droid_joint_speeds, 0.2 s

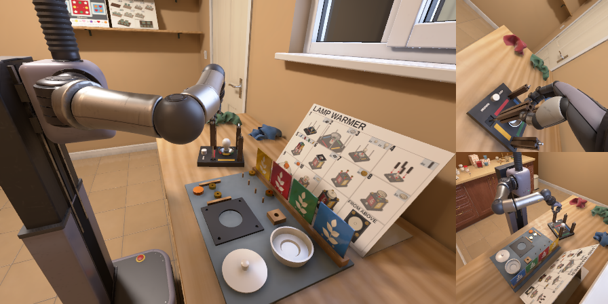R joints 88 47 99 113 -87 -59 -3, 453 7 195, 1 2 -100, 36 93 2, 15, tips 13 26 104, 20 54 105, 6 54 105, -9 36 47. Torso joints 823. Base. Camera 232 -715 458, 33 82 -47, 93 -36 2

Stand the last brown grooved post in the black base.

[-0.19, 0.00, -0.24, -0.01, -0.25, 0.29, -0.03, 0.99, 0.000, 0.000, 0.000, 0.000, 0.000, 0.000, 0.000, 0.000, 0.000, 0.000, 0.000, 0.000, -0.002, 0.000, 0.000, 0.00]
